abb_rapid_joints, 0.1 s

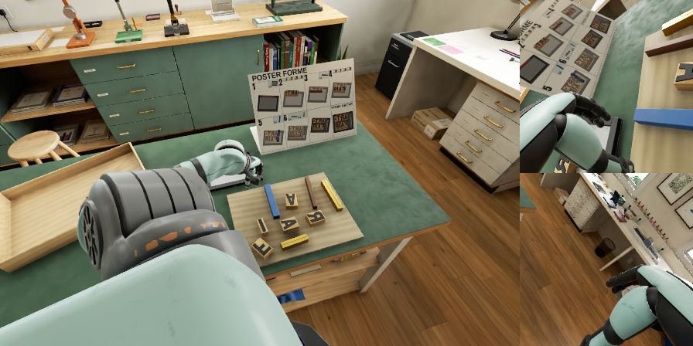R joints 25 33 -10 133 81 -140 89, 413 -224 1061, 0 0 -100, 100 0 0, 81, tips 13 -10 103, 18 89 104, 3 90 105. L joints -28 45 18 108 47 -65 51, 271 561 868, -2 2 -100, -82 -57 0, 57, tips 13 -5 105, 18 -74 105, 3 -74 105. Torso joints 345. Base. Head 61 46. Camera 48 72 1476, 31 61 -73, 88 -48 -3
T_ROB_R: MoveAbsJ [24.7,32.9,-9.8,132.9,80.6,-140.1,89.3], vmax, fine, tool0;
T_ROB_R: g_MoveTo 80.6;
T_ROB_R: Set_thumb [12.6,-10.3,103.3];
T_ROB_R: Set_index [17.8,89.0,104.3];
T_ROB_R: Set_middle [3.4,89.6,105.3];
T_ROB_L: MoveAbsJ [-27.9,45.0,18.0,108.0,46.5,-64.6,51.3], vmax, fine, tool0;
T_ROB_L: g_MoveTo 56.7;
T_ROB_L: Set_thumb [12.6,-4.8,104.6];
T_ROB_L: Set_index [17.9,-73.9,105.3];
T_ROB_L: Set_middle [3.1,-74.3,105.4];
Set_torso [345.2];
Set_base [0.0,0.0,0.0];
Set_head [61.3,46.2];

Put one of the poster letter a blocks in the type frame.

T_ROB_R: MoveAbsJ [24.7,32.9,-9.7,132.9,80.6,-140.0,89.3], vmax, fine, tool0;
T_ROB_L: MoveAbsJ [-29.7,46.9,13.4,113.4,49.0,-59.9,43.0], vmax, fine, tool0;
T_ROB_L: g_MoveTo 56.5;
T_ROB_L: Set_thumb [12.5,-4.9,104.6];
T_ROB_L: Set_index [17.9,-73.7,105.3];
T_ROB_L: Set_middle [3.6,-74.2,105.4];
